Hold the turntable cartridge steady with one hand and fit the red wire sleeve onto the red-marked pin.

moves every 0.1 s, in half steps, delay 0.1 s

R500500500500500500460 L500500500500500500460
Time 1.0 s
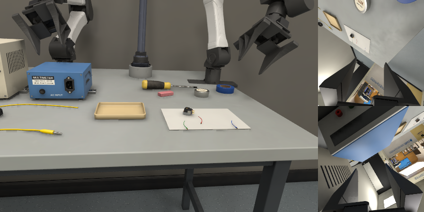C519 R419527424527559424593463504075 L566527419466571438586549508075

R511500496501496502460 L495500491503502497460
R529500491499490504460 L488500476508508491467
R548500480500484506500 L479500460512512484500
R563500474501480510500 L473500448514516479500
R580500466500474513500 L469502441517520476500
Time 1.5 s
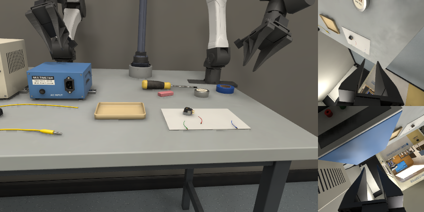C519 R425527422531561427593466512031 L563527413468577444590543506031

R592500460500470515500 L467504435519522475500
R602502457500468515500 L465506436521522474500
R608508455503466516500 L465506436523522474500
R610510457501464516500 L465510436523522472500
R610512457501464516500 L465512436521520472500
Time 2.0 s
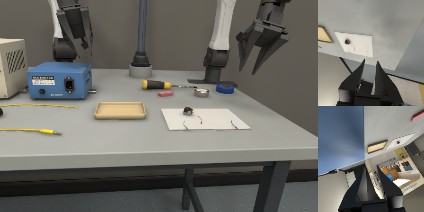C519 R449528413542567439590478538031 L555528397478590463597522494031

R610512457501462516500 L464518438521520474500
R609512455501462516500 L465522442521522474500
R609512455500462515500 L470528453520520477500
R607516460501462516500 L478530465517516482500
R606520462501462516500 L486530477514512485500
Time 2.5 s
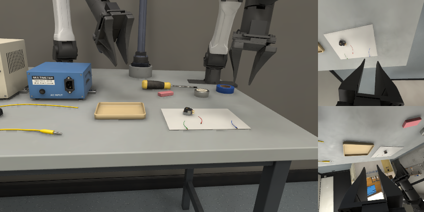C519 R475530402549574454576489564031 L548533382493598481598503480031

R606522462504462518500 L491528486508508491500
R602524465504464518500 L496520495505504496500
R597526467503464516500
R586530473505468515500
R574530475504472513500 L500504500
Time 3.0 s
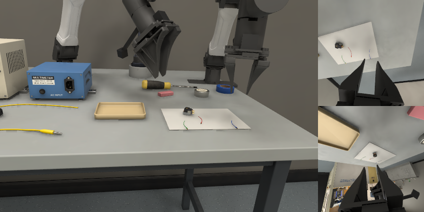C519 R501535392550581470553498585031 L546537380498599486597499475031

R561532481504476511500
R548532485501480508500
R536528489499486504500
R525522492
R515514495
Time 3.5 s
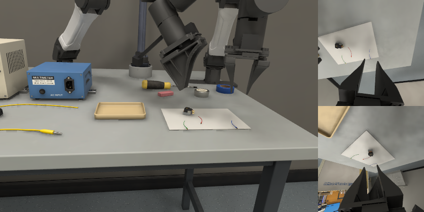C519 R513542388547586480539500592031 L546537380498599486597499476031

hold
R503514503
hold
hold
hold
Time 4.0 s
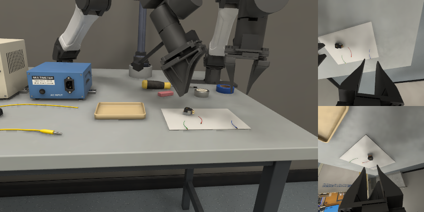C519 R514542387548585479539501592031 L546537380498599486597499476031

R503508503503500501500
R501520502508500504500
R501532502510502505500
R503540503510502505500
R504538501508502504500
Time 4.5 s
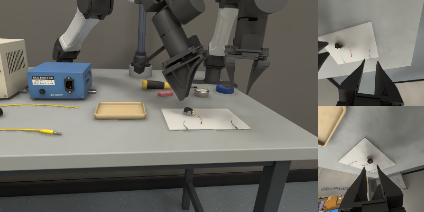C519 R513547388544588483540497592031 L546537380498599486597499476031

R508536498505502503500
R506534494
R503528495502502499500
R499534503
R494532506506500505500
